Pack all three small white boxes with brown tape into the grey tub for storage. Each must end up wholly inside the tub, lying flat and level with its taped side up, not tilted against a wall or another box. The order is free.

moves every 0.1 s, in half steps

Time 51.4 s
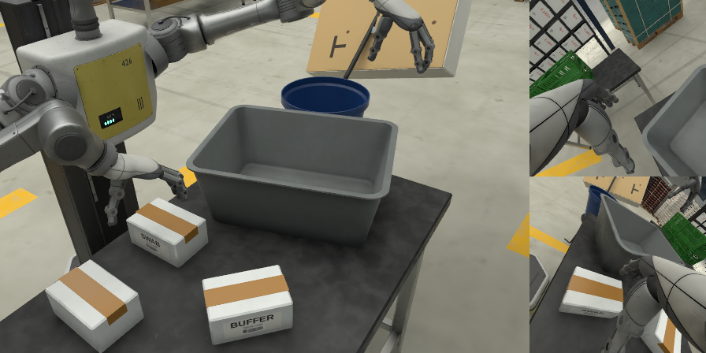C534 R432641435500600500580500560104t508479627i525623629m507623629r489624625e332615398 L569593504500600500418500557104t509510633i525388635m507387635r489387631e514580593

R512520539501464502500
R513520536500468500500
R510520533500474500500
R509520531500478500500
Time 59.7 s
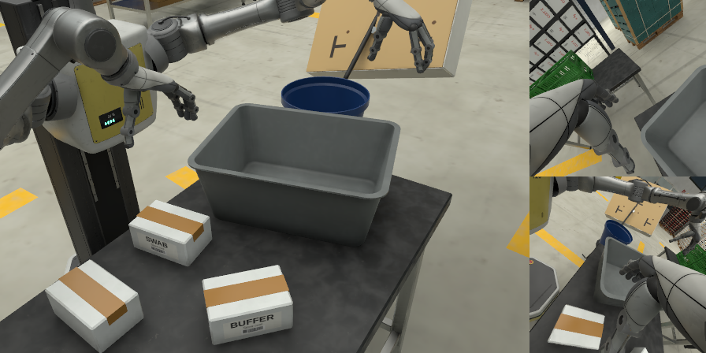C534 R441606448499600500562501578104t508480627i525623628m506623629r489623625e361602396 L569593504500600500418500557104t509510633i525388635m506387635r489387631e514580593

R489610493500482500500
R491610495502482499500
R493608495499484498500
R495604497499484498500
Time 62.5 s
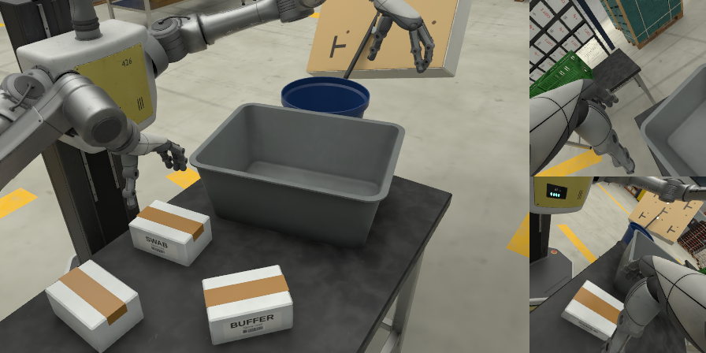C534 R435631440500600500544500590104t508479627i525623628m506623629r489623625e351617396 L569593504500600500418500557104t509510633i525388635m507387635r489387631e514580593

R498536501
R500552503
R503556510
R509556518
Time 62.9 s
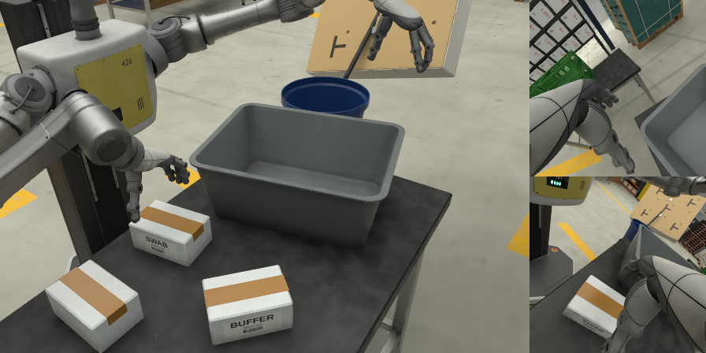C534 R436641441500600500544500590104t508479627i525623628m506623629r489623625e350623397 L569593504500600500418500557104t509510633i525388635m506387635r489387631e514580593

R511554524
R514552527
R509548521
R504544512
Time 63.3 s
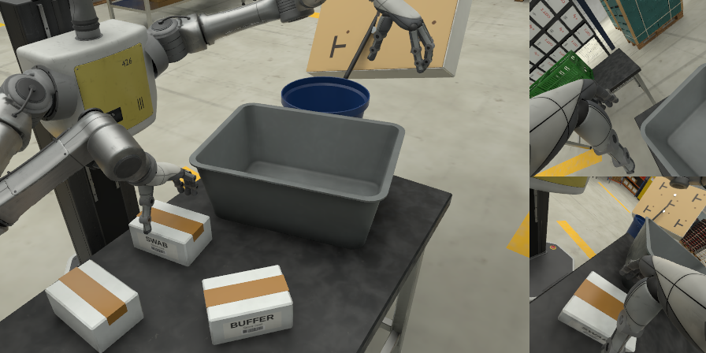C534 R439652445500600500544500590104t508479627i525623628m506623629r489623625e352630398 L569593504500600500418500557104t509510633i525388635m506387635r489387631e514580593

R500540503
R498534501
R498528501
R498522501
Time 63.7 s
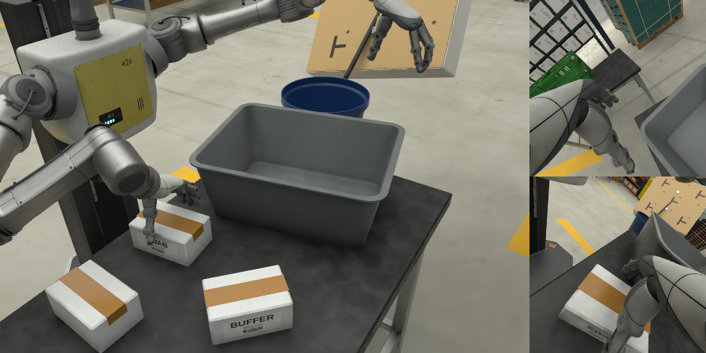C534 R439659446500600500544500590104t508479627i525623628m506623629r489623625e350634400 L569593504500600500418500557104t509510633i525388635m507387635r489387631e514580593

R498512501
hold
hold
Rt500501500i500499500m500499500r500499501
Rt500504502i500495503m500496503r500496503
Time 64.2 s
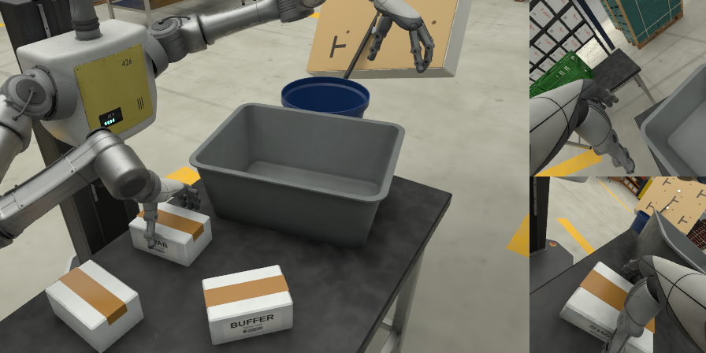C534 R439662446500600500544500590104t508480627i525623629m506623629r489623626e350635400 L569593504500600500418500557104t509510633i525388635m506387635r489387631e514580593

Rt501507504i500492505m500492505r500492505
Rt501510506i500490506m500490506r500490505
Rt501510505i500489505m500489504r500489503
Rt500501500i500488502m500489501r500489501
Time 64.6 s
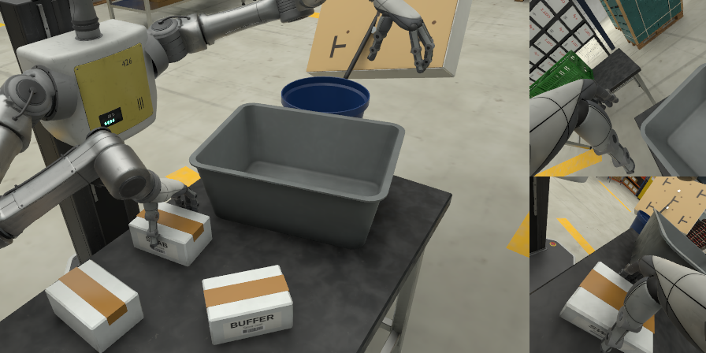C534 R439662445500600500544500590104t508487632i525613634m506613635r489613631e350635400 L569593504500600500418500557104t509510633i525388635m507387635r489387631e514580593

Rt500498498i500493501m500488500r500489500
Ri499502499m500489500r500489500
Rt500505502i500499501m500501501r500497500
Rt500513504i499494501m500501500r500498500
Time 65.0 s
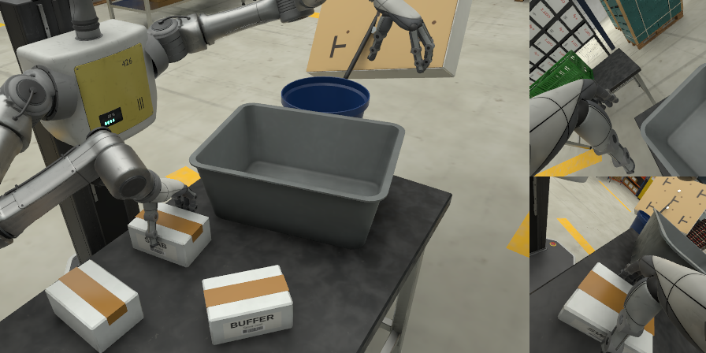C534 R439662446500600500544500590104t508486631i525610635m506602636r489601631e350635400 L569593504500600500418500557104t509510633i525388635m506387635r489387631e514580593

Rt500520505i500488502m500501500r500501500
Rt500520504i499491502m500497500r500498500
Rt500517503i500491501m500495500r500495501
R498500501500502500500t499515503r500494501
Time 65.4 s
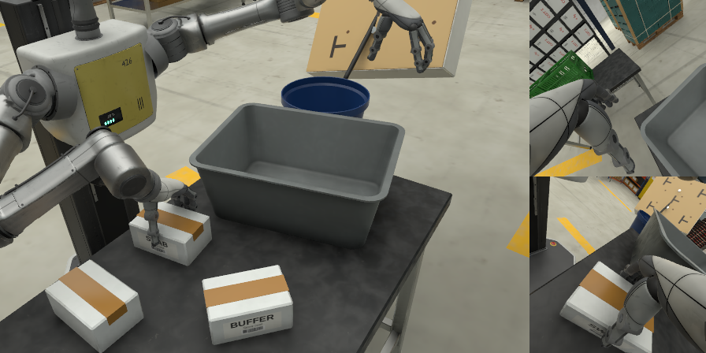C534 R439661446500600500544500590097t509492633i525606636m506605636r489604631e350635400 L569593504500600500418500557104t509510633i525388635m506387635r489387631e514580593

Rt499514503i500489501
Rt499515503i499491502
Rt499516503i499492502
R499492498t499516503r500495500
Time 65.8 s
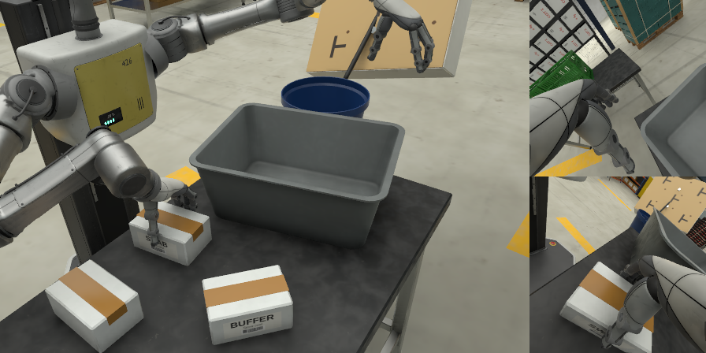C534 R439661446500600499545501589097t509491633i525605636m506604635r489604631e350635400 L569593504500600500418500557104t509510633i525388635m507387635r489387631e514580593

R499478498t499516503
R495458497t498516503i500491501
R488440494t498516503m500496500
R483420491t498516503
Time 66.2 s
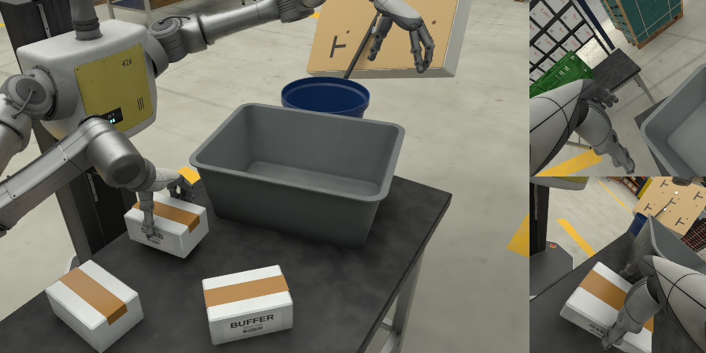C534 R437652444500600500545500589097t509491633i525604636m506604635r489603631e350630399 L569593504500600500418500557104t509510633i525388635m506387635r489387631e514580593

R484404490t498516503
R489394493t498516503
R496386498t498516503
R505384506501504502500t498516503
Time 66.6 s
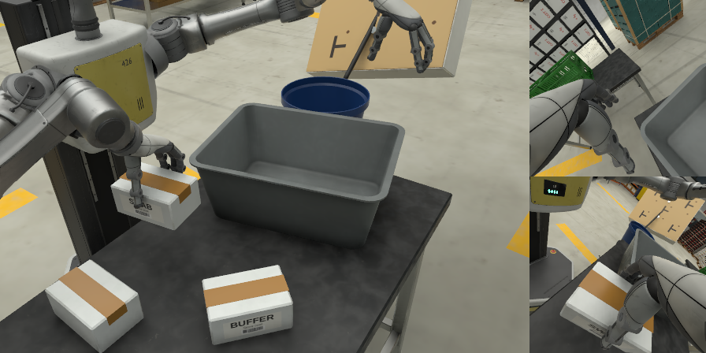C534 R436630443500600500545500589097t509490633i525604636m506604635r489603631e352619396 L569593504500600500418500557104t509510633i525388635m506387635r489387631e514580593

R513390513500512500500t498516503r500495501
R524412521500522500500t498516503
R532436528500532500500t498516503
R539458533500538500500t498516503r500496500
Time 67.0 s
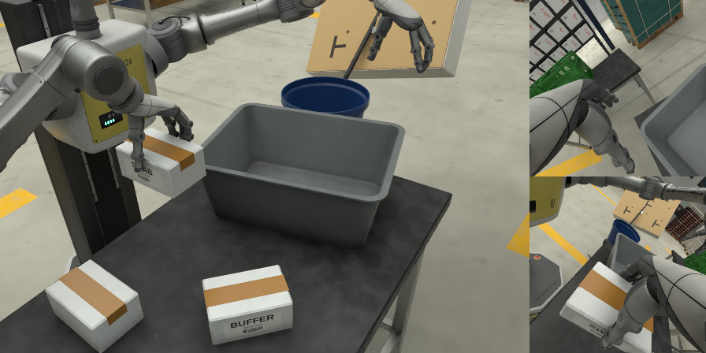C534 R441614447499600500560501580097t509490633i525604636m506604635r489603631e359608396 L569593504500600500418500557104t509510633i525388635m506387635r489387631e514580593

R541470536500540500500t498516503
R542480538502540499500t497516502
R544484539500540497500t497516502
R542488538499540498500t497515502r500495501
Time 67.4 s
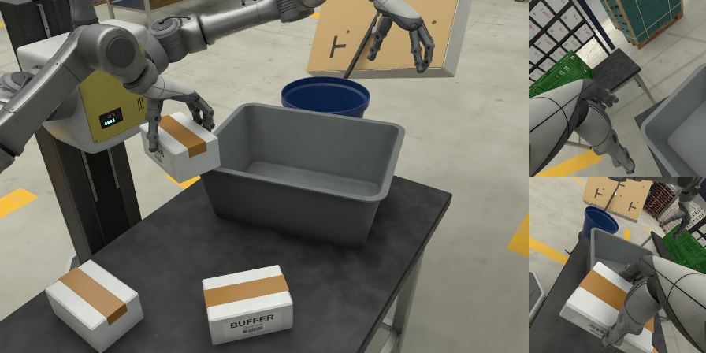C534 R451610455499600500581501559096t509492633i525604636m506604635r489603631e367602396 L569593504500600500418500557104t509510633i525388635m507387635r489387631e514580593

R541492536499540498500t497514502
R541494536500540497500t497514502
R541496536500538497500t497514502
R541498536500538497500t497514502r500496500
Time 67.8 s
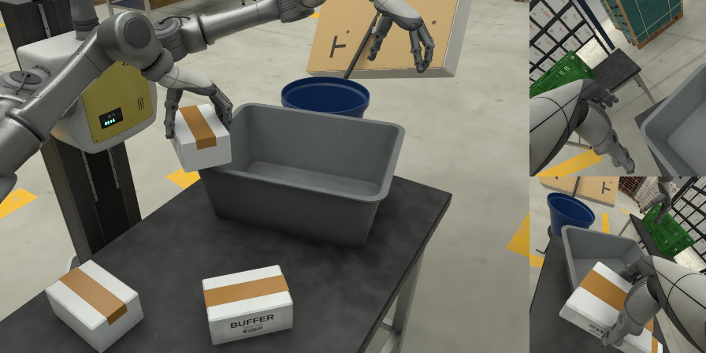C534 R458609461499600500593501537096t509492633i525604636m506604635r489603632e377598398 L569593504500600500418500557104t509510633i525388635m506387635r489387631e514580593

R543500535499540498500t496514502
R540500535499540498500t496514502
R540502535499540498500t496514502
R540504535499540498500t496514502
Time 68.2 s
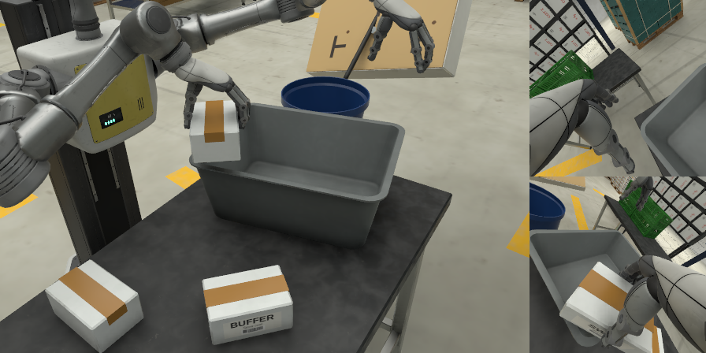C534 R469610469499600500600501505096t509492633i525604636m506604635r489603631e390594403 L569593504500600500418500557104t509510633i525388635m506387635r489387631e514580593

R540504535500538500500t496514502
R540502535500538500500t496513502
R540502535499538498500t496513502
R537502534499536498500t496513502
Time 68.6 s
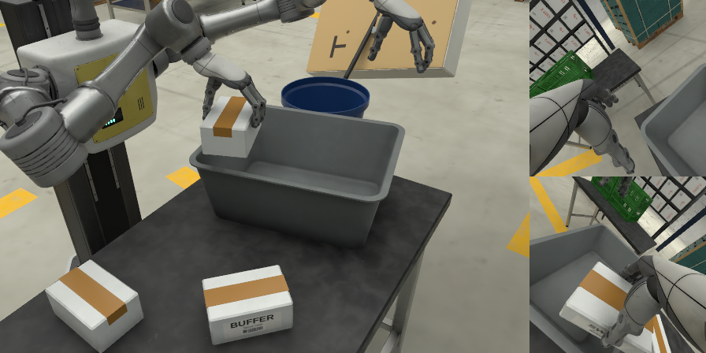C534 R477611476499600500597501477096t509492633i525604636m506604635r489603631e404590410 L569593504500600500418500557104t509510633i525388635m506387635r489387631e514580593

R535502531500532497500t495514502e550474537
R532502528499522498500t495514502e535464531
R527502525499512498500t495514502e525468526
R517500515t495513502
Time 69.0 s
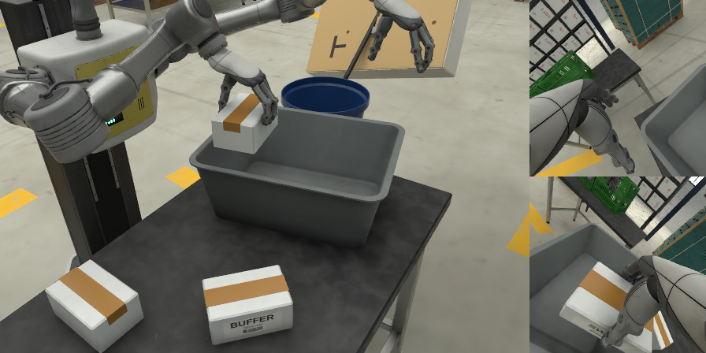C534 R484613482499600500593501464096t509492633i525604636m506604635r489603631e412583418 L569593504500600500418500557104t509510633i525388635m506387635r489387631e514580593

R505498506t495513502
Rt495513502
Rt495514502
Rt495514502
Rt495514502
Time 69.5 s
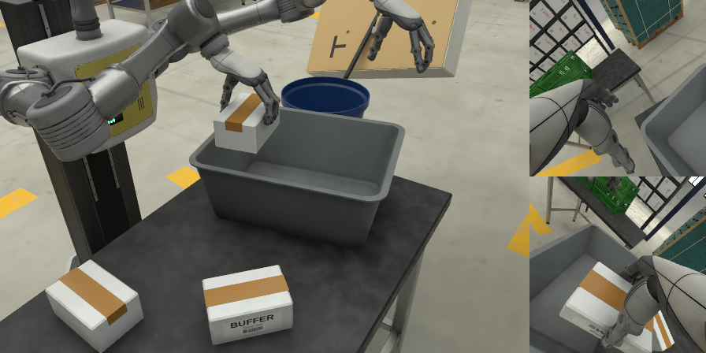C534 R485613482500600500593500464096t509491633i525604636m506604635r489603631e413583418 L569593504500600500418500557104t509510633i525388635m506387635r489387631e514580593

Rt495514502
R496496498t495514502
Rt494514502
R494496499t494514502
Rt494513502
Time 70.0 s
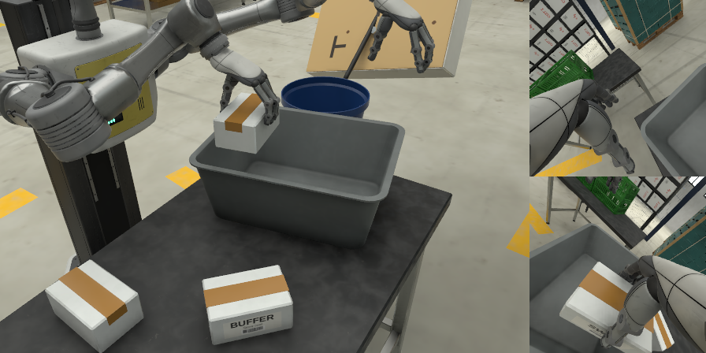C534 R485613482500600500593500464096t509491633i525604636m506604635r489603631e413583418 L569593504500600500418500557104t509510633i525388635m506387635r489387631e514580593

Rt494513502
R497500500t494514502
R497514500t494514502
R497534500t494514502
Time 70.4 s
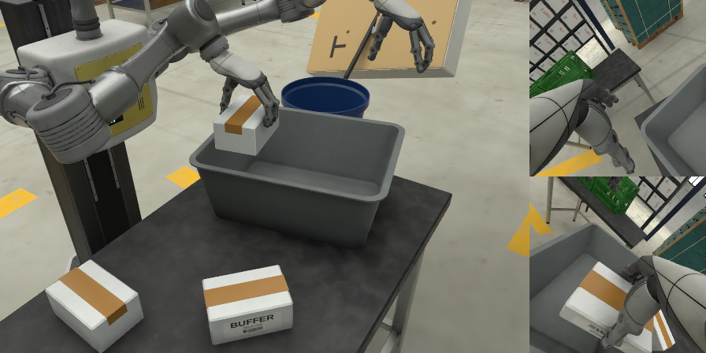C534 R485615482500600500593500464096t509491633i525604636m506604635r489603631e413584418 L569593504500600500418500557104t509510633i525388635m506387635r489387631e514580593

R497558500t494514502
R496576498500502500500t494514502
R496586498t494514502
R497586500t494514502
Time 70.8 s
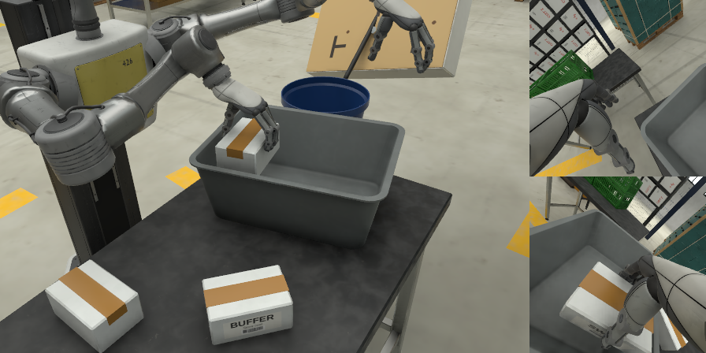C534 R485631482500600500593500463096t509491633i525604636m506604635r489603631e413594416 L569593504500600500418500557104t509510633i525388635m506387635r489387631e514580593

R496582501t494514502
R496574501t494514502
R497566500t494514502
R497560500t494514502e495540497
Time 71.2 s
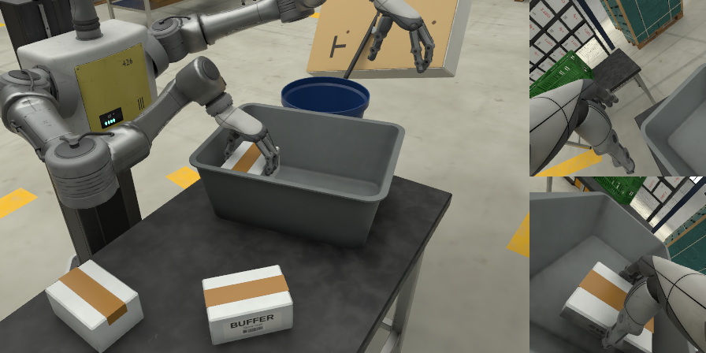C534 R485647482500600500593500463096t509491633i525604636m506604635r489603631e413606416 L569593504500600500418500557104t509510633i525388635m507387635r489387631e514580593

R497552500t494514502e496534498
R497544500t494514502e497530500
R497536500t494514502
R496530501t494514502
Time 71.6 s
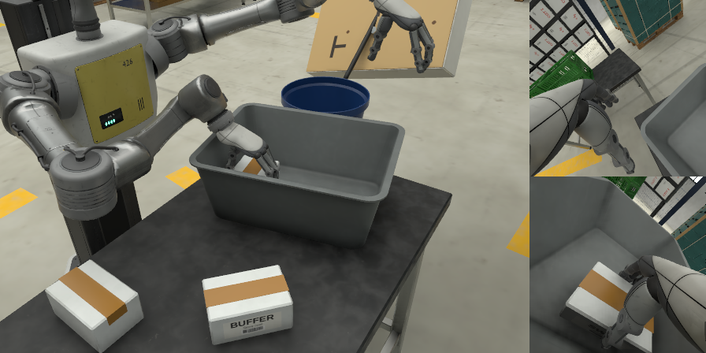C534 R485657482500600500593500463096t509491633i525604636m506604635r489603631e413612416 L569593504500600500418500557104t509510633i525388635m507387635r489387631e514580593

R497522500t494514502
R497516500t496509502i500495501m500498501r500497500
R497508500t499502500i500499500m500499500r500499500
Rt500499500i500501500m500501500r500501500
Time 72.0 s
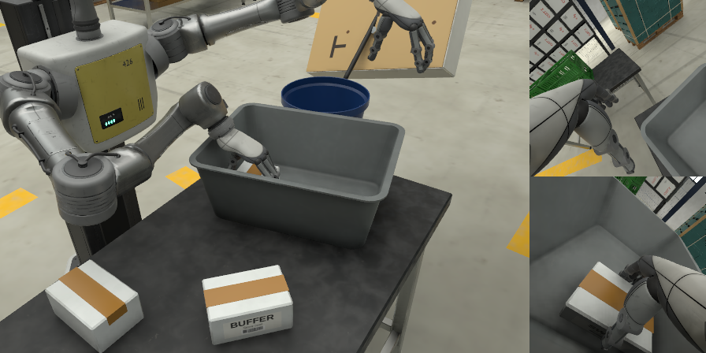C534 R485660482500600500593500463098t509489632i525604636m506604636r489603631e413615416 L569593504500600500418500557104t509510633i525388635m506387635r489387631e514580593

hold
Ri500501501m500501500r500501500
Rt500501501m500501500r500501500
R497498500t500498500i500501501m500504500r500504500
Rt500496498i500506498m500510499r500510499
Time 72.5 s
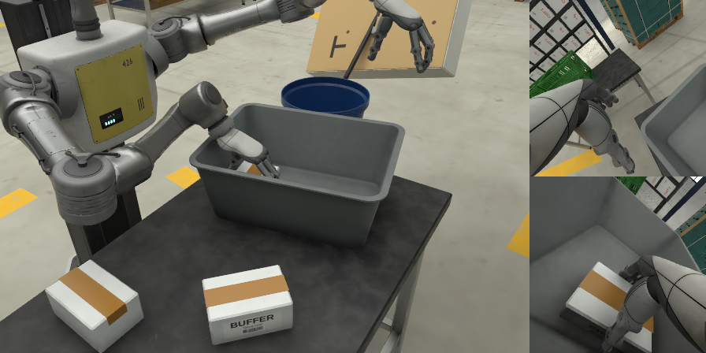C534 R484660482500600500593500463104t508486632i525610636m506608636r489607631e413615416 L569593504500600500418500557104t509510633i525388635m507387635r489387631e514580593

Ri499507497m500509498r500510499
Rt500498498i499508497
Rt500501500i500503499m500502499
Rt500503501
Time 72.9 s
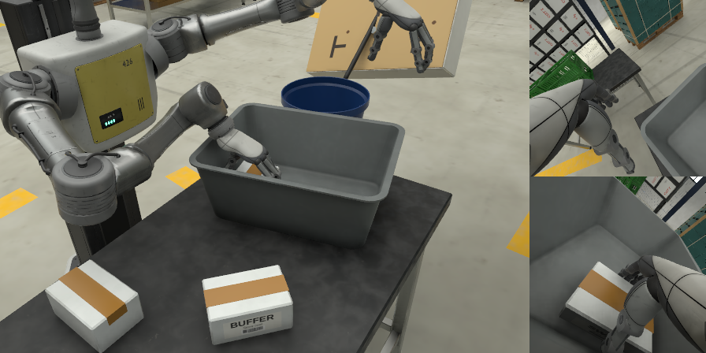C534 R484660482500600500593500463104t508484630i525617633m506615634r489616630e413615416 L569593504500600500418500557104t509510633i525388635m506387635r489387631e514580593

hold
Ri500499500
hold
hold
R497482500
